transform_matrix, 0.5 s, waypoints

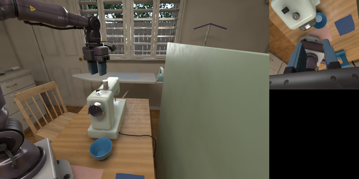R 322 59 431, 0 0 -100, 45 -90 0, 36. Camera 130 -410 561, 59 69 -41, 76 -65 0
matrix: 0.895 0.446 -0.002 0.322 0.445 -0.895 -0.004 0.059 -0.003 0.003 -1.000 0.431; gripper: 0.036

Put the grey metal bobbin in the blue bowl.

matrix: 0.637 0.771 0.003 0.327 0.771 -0.637 0.000 0.106 0.002 0.003 -1.000 0.353
